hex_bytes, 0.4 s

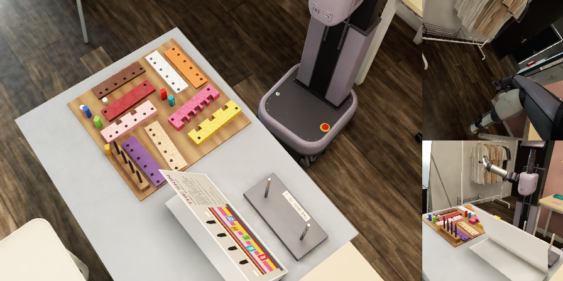R 61 1319 1818, -1 100 0, 61 1 79, 81, tips 13 -10 103, 18 89 104, 3 90 105, -11 90 102. Base. Camera 1576, -2 90 45, 100 2 0

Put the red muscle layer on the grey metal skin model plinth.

8017FA80380080080000080080080080080080080080080080080080088F7179B7
